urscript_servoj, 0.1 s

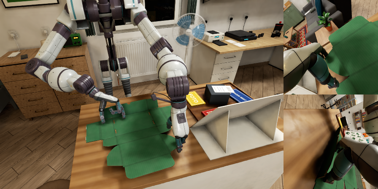R joints 47 41 -56 102 62 -45 -58, 673 -66 20, 55 3 -83, -4 100 1, 66, tips 20 -1 152, 22 116 154, 9 54 93. L joints 69 14 -40 43 35 -73 16, 914 198 48, -27 -1 -96, -96 -2 27, 67, tips 21 0 154, 21 -120 154, 9 -54 93. Torso joints 565. Base. Camera 1359 -29 640, -80 16 -57, 23 97 -5
servoj([0.8156, 0.7124, -0.9830, 1.7806, 1.0796, -0.7840, -1.0106]) # right
rq_move(114) # right
set_thumb([0.020, -0.001, 0.152]) # right
set_index([0.022, 0.116, 0.154]) # right
set_middle([0.009, 0.054, 0.093]) # right
servoj([1.1962, 0.2411, -0.6936, 0.7461, 0.6046, -1.2774, 0.2856]) # left
rq_move(111) # left
set_thumb([0.021, 0.000, 0.154]) # left
set_index([0.021, -0.120, 0.154]) # left
set_middle([0.009, -0.054, 0.093]) # left
set_torso([0.565])
set_base([0.000, 0.000, 0.0000])

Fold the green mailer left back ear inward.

servoj([0.8171, 0.7031, -0.9919, 1.7593, 1.0829, -0.7892, -1.0183]) # right
rq_move(119) # right
set_thumb([0.033, 0.002, 0.153]) # right
set_index([0.027, 0.117, 0.155]) # right
servoj([1.1919, 0.2792, -0.6781, 0.8581, 0.6237, -1.3532, 0.2863]) # left
rq_move(116) # left
set_index([0.022, -0.115, 0.155]) # left
set_middle([0.009, -0.055, 0.093]) # left
set_torso([0.563])
set_base([0.000, 0.000, 0.0002])
